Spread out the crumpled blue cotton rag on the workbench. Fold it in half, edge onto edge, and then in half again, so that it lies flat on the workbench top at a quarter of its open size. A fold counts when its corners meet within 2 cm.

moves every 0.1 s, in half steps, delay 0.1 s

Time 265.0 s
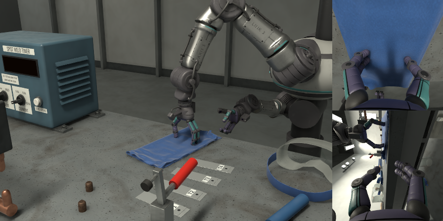C519 R544603501440511421496598517024t500482596i508517597m492517597e616608565 L512602477500600500426500568057t500534596i508465597m492465597e540512488

L502502523503482501500m500502500
L502502523503484501500i500502500
L502504523500484500500
L503504518500486500500m500502500
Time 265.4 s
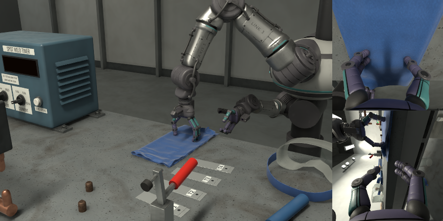C519 R544603501440511421496598517024t500482596i508517597m492517597e616608565 L512602481500600500420500560057t500534596i508466596m492466596e541512491

Li500502500m500503500
hold
Li500502501
Li500502501m500502501
R492500495t500498500i500502500m500502500
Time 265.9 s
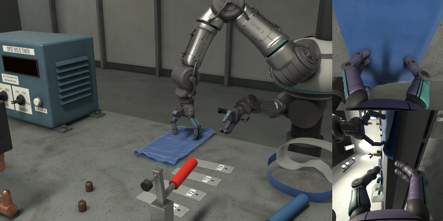C519 R544603501440511421496598517024t500482596i508517597m492517597e616608565 L512602482500600500417500556057t500534596i508466596m492466596e541513493

R480502486500498496500
R471504481500496494500 L501502502
R471504479500496496500 Li500503501m500503501
R475504479501498497500
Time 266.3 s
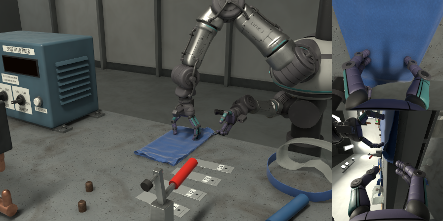C519 R539604498442513419498599517027t500480596i508519597m492519597e610607562 L512602483500600500417500556057t500534596i508466597m492467597e541513493

R480502480 L500504500
R482502481
R482500481
R488500485 L498502501m500502500
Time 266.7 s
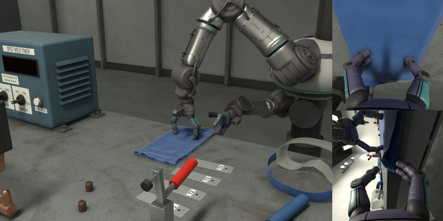C519 R535604494443514419499598517027t500480596i508519597m492519597e605605558 L512602483500600500417500556056t500534596i508467597m492467597e541513493

R495500493
hold
Li500503500
hold
R500502500
R500506500499498498500 L501502502m500501500
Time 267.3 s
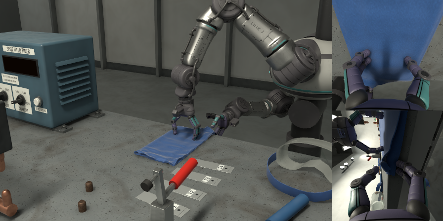C519 R534604492443514419499598517027t500480596i508519597m492519597e605605558 L512602483500600500417500556056t500534596i508467597m492467597e541513493

R497506499 Li500502500
R497504497
R498500494 L500504500
R499498496
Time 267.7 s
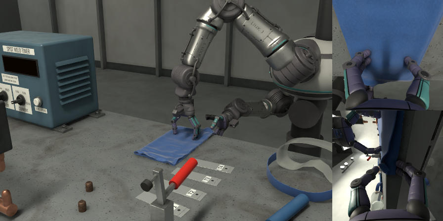C519 R534605492444514419499599517027t500480596i508519597m492519597e604604557 L512602483500600500417500556056t500534596i508467597m492467597e541513493

R497496499 L500502500i500501500
R497494499
R500492500 Lm500500501
R500490500 L500504500t500499500
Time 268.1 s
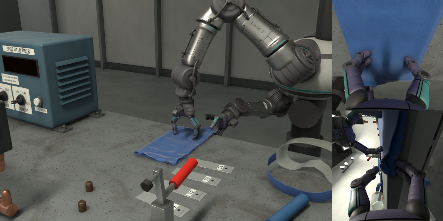C519 R533605491444514419500599517027t500480596i508519597m492519597e603604557 L512602483500600500417500556056t500534596i508467596m492467597e541513493

R500490500
R500490500
R500490500 Li500500501
R499490498
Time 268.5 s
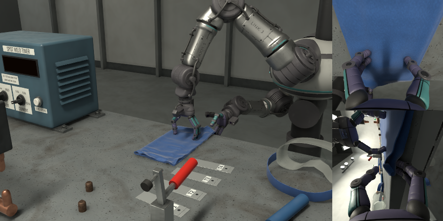C519 R533602492444514419500599517028t500480596i508519597m492519597e603604557 L512602483500600500417500556055t500534596i508467596m492467597e541513493

L500502500
R502496499 Lm500499500
L500504500
R500500500
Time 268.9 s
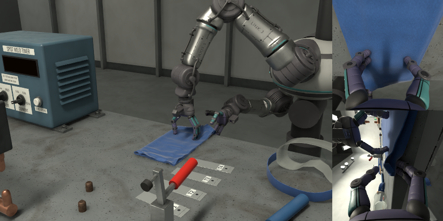C519 R533601491444514419500599517028t500480596i508519597m492519597e603604557 L512602483500600500417500556055t500534596i508467597m492467597e541513493

hold
hold
R503498503t500498500i500502500m500502500
R507496506502502499500t500494500i500505500m500506500
R507496508t500492500i500508500m500508500
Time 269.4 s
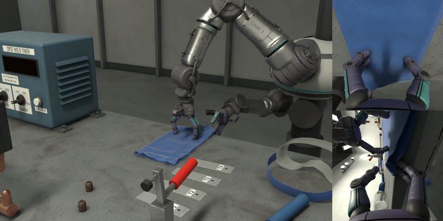C519 R534601492443514419500598518031t500478596i508521597m492521597e604604557 L512602483500600500417500556056t500534596i508467597m492467597e541513493

R505496509 L500502500
R505500509i500504500
R505504509 Li500499500
R504510505
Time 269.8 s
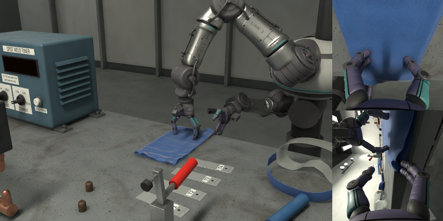C519 R535601494443515419500598518043t500472596i508527597m492527597e605605559 L512602483500600500417500556056t500534596i508467597m492467597e541513493

R501516502 L500504500
R497516499
R496514495
R495512491
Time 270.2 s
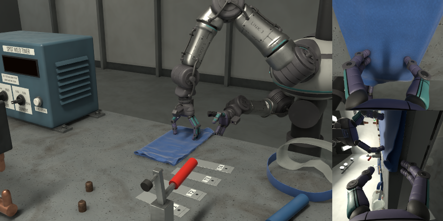C519 R535604494443515419500598518043t500472596i508527597m492527597e605605559 L512602483500600500417500556056t500534596i508467597m492467597e541513493

R494508489
R495504491 Lt500501500
R499500496
hold
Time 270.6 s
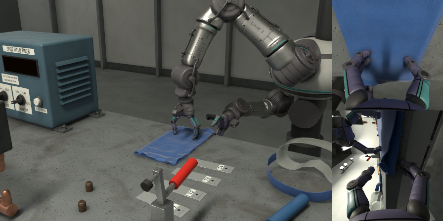C519 R534605492443515419500598518043t500472596i508527597m492527597e604605558 L512602483500600500417500556056t500534596i508467597m492467597e541513493

hold
R488500507e494496500
R476502515499498503500e482490504 Li500500499
R467502521
R461502521
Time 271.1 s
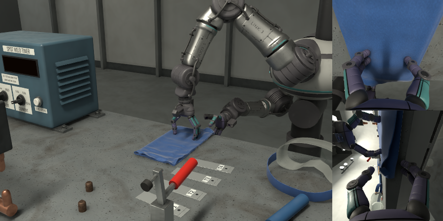C519 R532606494443514419499598517043t500472596i508527597m492527597e603604558 L512602483500600500417500556056t500534596i508467597m492467597e541513493

R460502519 Li500500501
R463500516 Li500500501
R474496510
R484492504
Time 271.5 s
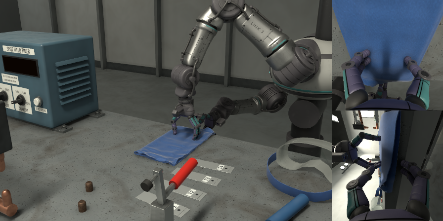C519 R523606498443513419499599517043t500472596i508527597m492527597e597600558 L512602483500600500417500556056t500534596i508467596m492467596e541513493

R493490503
R498488501
R500486500
R500486500
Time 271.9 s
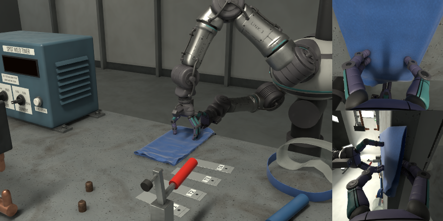C519 R521604499444513419499598517044t500472596i508527597m492528597e595598559 L512602483500600500417500556056t500534596i508467596m492467597e541513493

R500486500 Lt500500499
R502486499e500500500 Lm500500501
R502486499
R500486500 Lt500500501
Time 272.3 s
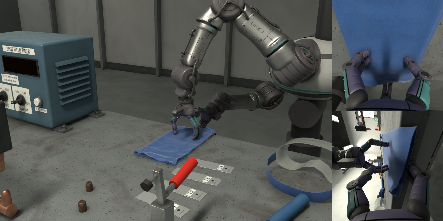C519 R521601499443514419499598517044t500472596i508527597m492528597e595598560 L512602483500600500417500556056t500534595i508467597m492467597e541513493

Lt500500501
hold
hold
R505498496499500498500
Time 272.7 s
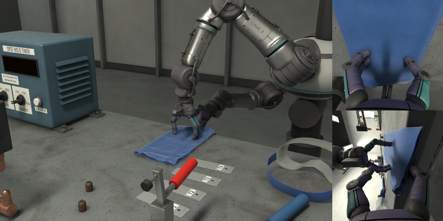C519 R521599499443513419499598517044t500472596i508527597m492528597e594597560 L512602483500600500417500556056t500534596i508467597m492467597e541513493

R510496492
R513494489 L502502499
R515496488
R515498490 L500504500i500500501
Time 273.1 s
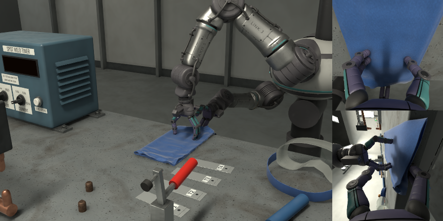C519 R523599498444514419500599517044t500472596i508527597m492528597e595598560 L512602483500600500417500556056t500534596i508467597m492467597e541513493

R515500490
R515500490
R515500490500502500500 L500502500
R515500488
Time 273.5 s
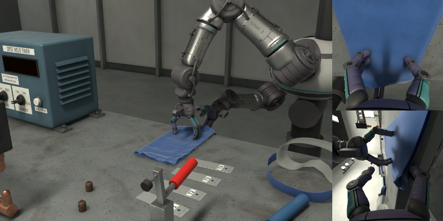C519 R526598495444514419500599517044t500472596i508527597m492528597e597599561 L512602483500600500417500556056t500534596i508467597m492467597e541513493

R515498488
R515498490 Lm500500499
R514500491
R514500491 Li500500499
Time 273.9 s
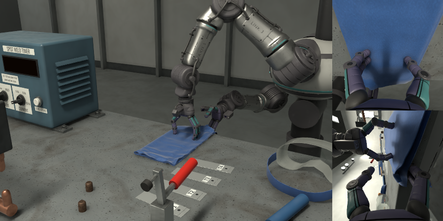C519 R530598493443514419500599517044t500472596i508527597m492528597e599601559 L512602483500600500417500556056t500534596i508467597m492467597e541513493

R512500491
R510500492
R510500492
Rm500499500 L500502500m500500501
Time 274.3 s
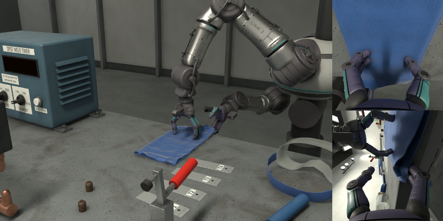C519 R532598491443514419500599517044t500472596i508527597m492528597e601603558 L512602483500600500417500556056t500534596i508467596m492467596e541513493

L500504500
Li500501501
hold
Rt500502500i500498500m500498500 L502502499
R495500504t500505500i500495500m500495500
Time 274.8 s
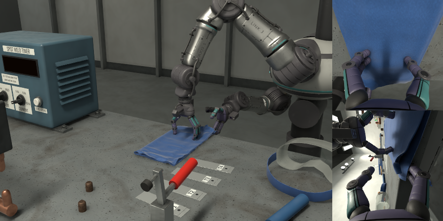C519 R533598491443514419500599517044t500472596i508527597m492528597e601603558 L512602483500600500417500556056t500534596i508467597m492467597e541513493

R490498508500498500500t500509500i500491500m500491500
R486500509t500511500i500489500m500489500 L500504500
R486502509t500511500i500488500m500488500
R486504509t500505500i500495500m500489500
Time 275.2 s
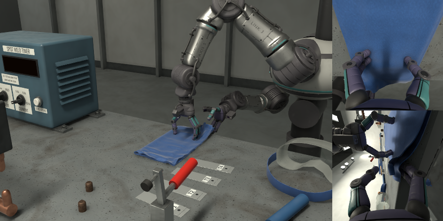C519 R530598493444514419500599517022t500483596i508516597m492518597e599601560 L512602483500600500417500556056t500534596i508467597m492467597e541513493

R486504509t500505500i500495500m500495500 L500502500
R488504507t500502500i500499500m500499500
R489504506t500507498i500495499m500497499 L500504500m500499500
R493504505t500511495i500491497m500492497
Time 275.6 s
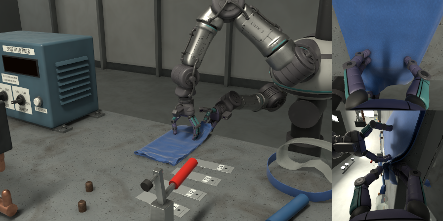C519 R528599495444514419500599517013t500488596i508512597m492512597e597600561 L512602483500600500417500556056t500534596i508467597m492467597e541513493

R495504504t500514494i500488496m500489496 Li500499500
R498504501
R500504500t500505498
R502504499t500502500i500497500m500497500
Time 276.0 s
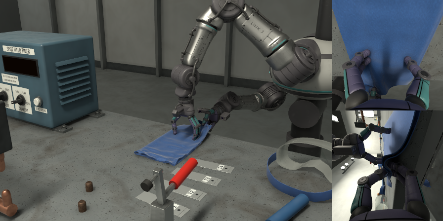C519 R527600495444514419500599517000t500497593i508505595m492506595e597599561 L512602483500600500417500556056t500534596i508467597m492467597e541513493

R502504499t500500501i500499500m500499500
R502502499t500499501i500500501
R502502499t500499501m500500501
Rt500499501
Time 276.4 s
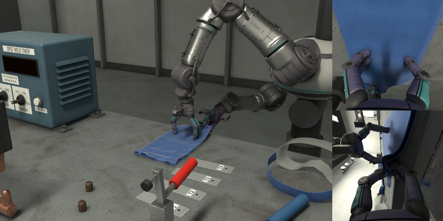C519 R528601495444514419500599517000t500495594i508506596m492507595e597600561 L512602483500600500417500556056t500534596i508467597m492467597e541513493

Rt500499501i500501500
hold
Lt500499499i500500501
Li500500501
Li500500501
R503500497t500499500m500501500 Li500500499
R507500495501502502500 Lt500501501i500500499
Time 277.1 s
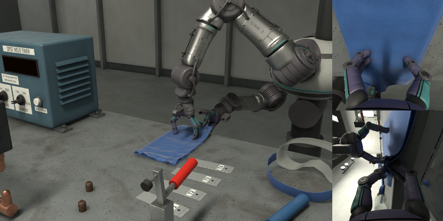C519 R528601495444514419500599517001t500494595i508507596m492507596e598600561 L512602483500600500417500556055t500533595i508467597m492467597e541513493

R509500495t500499501 Li500499500
R511502494 Li500500501
R511502494
R509500495
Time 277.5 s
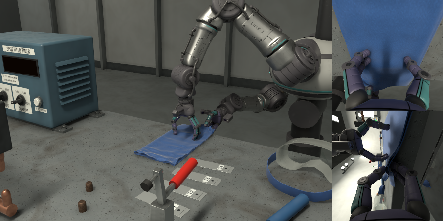C519 R530602494443514419499598517003t500493596i508507596m492508596e599601561 L512602483500600500417500556056t500534596i508467597m492467597e541513493

R505500496
hold
hold
hold
R501498497t500499500i500501501m500501500 Lt500501499
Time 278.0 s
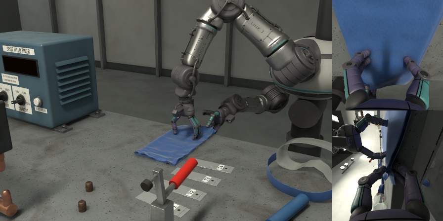C519 R531602493443514419499598517003t500493596i508507596m492508596e600601560 L512602483500600500417500556056t500534596i508467597m492467597e541513493

R503496497501498497500t500494500i500506501m500505500
R503494497t500490500i500510500m500509500
R502494499500500500500t500490500i500510500m500509500
R502494499t500493500m500507500
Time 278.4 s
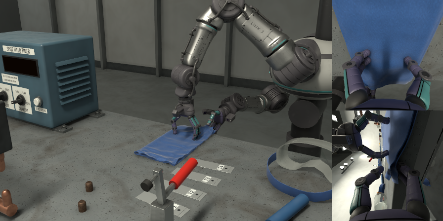C519 R531601493444515419500598518015t500486596i508513597m492513597e600601560 L512602483500600500417500556056t500534595i508467597m492467597e541513493

R502492499
R501494497
R501496497
Lt500499501
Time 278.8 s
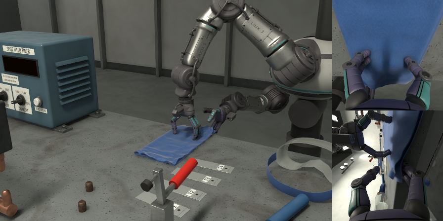C519 R531599492443514419500598518025t500481596i508518597m492518597e600602560 L512602483500600500417500556057t500535595i508467597m492467597e541513493

hold
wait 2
R502502499t500502500i500498500m500498500
R501504497t500505500i500495500m500496500
R501506497t500505500m500496500
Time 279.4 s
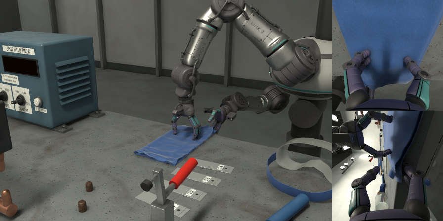C519 R532600492443514419500598518024t500482596i508517597m492518596e600602560 L512602483500600500417500556056t500534596i508467597m492467597e541513493

R502506499498500501500t500505500i500495500m500496500
R502506499t500505500i500495500m500496500
Rt500505500i500495500m500496500
R500504500t500505500i500495500m500496500
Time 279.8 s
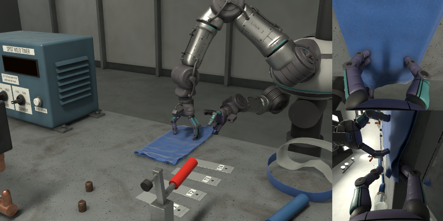C519 R532601492443514419499599517011t500489596i508511597m492512596e600602560 L512602483500600500417500556056t500534596i508467597m492467597e541513493

Rt500505500i500495500m500496500
Rt500505500i500495500m500496500 Lt500500499
R499500498t500505500i500495500m500496500
Rt500505500i500494500m500496500
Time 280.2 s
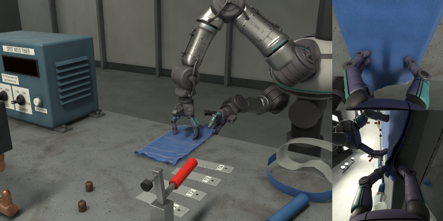C519 R532601492443514419499599517002t500494596i508506597m492508596e600602560 L512602483500600500417500556056t500534596i508467597m492467597e541513493

Rt500506500i500494500m500496501
Rt500506499i500493499m500495500 Lt500500501m500499501
Rt500507499i500492499m500494500
Rt500504498m500493499
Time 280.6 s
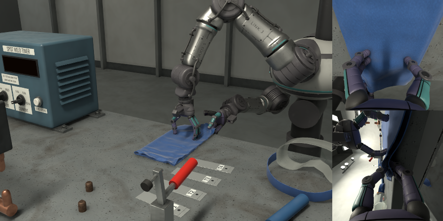C519 R532601492443514419499599517000t500495598i508505599m492505598e600602560 L512602483500600500417500556056t500534596i508467597m492467597e541513493

Rm500492499
Rt500511495i500490495m500493497 Lm500499500
Rt500517492i500487493m500490495 Li500500499
Rt500521488i500484491m500487492
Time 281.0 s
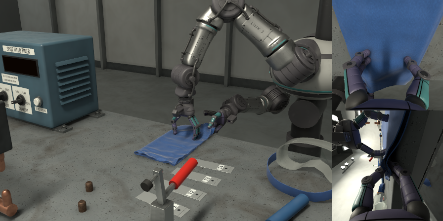C519 R532601492443514419499599517000t500495598i508503599m492503598e600602560 L512602483500600500417500556056t500534596i508467597m492467597e541513493

L500502500
Lt500500499
L500504500
hold
Rm500487493 Li500500501
hold
Lt500500501
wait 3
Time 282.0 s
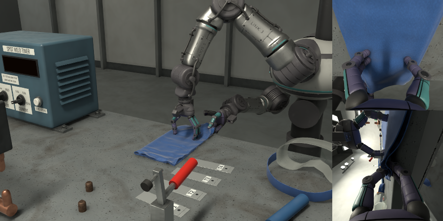C519 R532601492443514419499599517000t500496598i508503599m492503598e600602560 L512602483500600500417500556056t500534596i508466597m492466597e541513493

L501484502501506502500
L501464508500512500500
L500460517492522496500m500501500
L498468524484532491500
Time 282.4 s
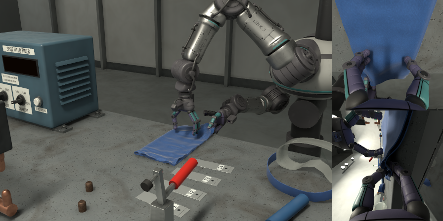C519 R532601492443514419499599517000t500496598i508503599m492503598e600602560 L512596485501600498423502563057t500534596i508466597m492466597e545510496

L499480530478538487500
L499490532475540486500
L502492533474540486500
L502492533473540484500e515522541
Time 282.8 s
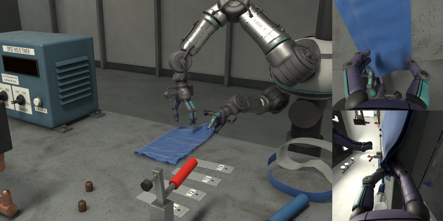C519 R532601492443514419499599517000t500496598i508503599m492503598e600602560 L512593491508597478445522581056t500534596i508466597m492467597e550514509

L502494533473540484500e510516526
L501494532475540484500e507512519
L501494532474542486500e506512517
L502496533474542486500e504514516
